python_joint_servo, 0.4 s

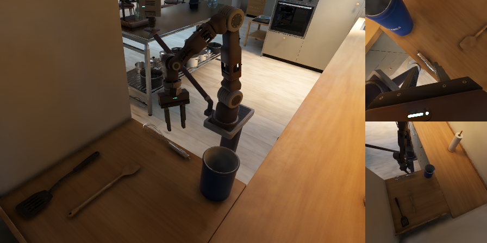R joints 21 8 -1 120 16 53 93, 371 -90 142, 8 21 -97, 83 -56 -5, 48. Camera 931 341 730, -64 -46 -62, -61 79 5
arm.servo_j([0.362, 0.144, -0.016, 2.086, 0.283, 0.932, 1.624])
arm.gripper.move(0.048)

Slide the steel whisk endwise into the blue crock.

arm.servo_j([0.382, 0.275, 0.067, 2.185, 0.327, 0.751, 1.212])
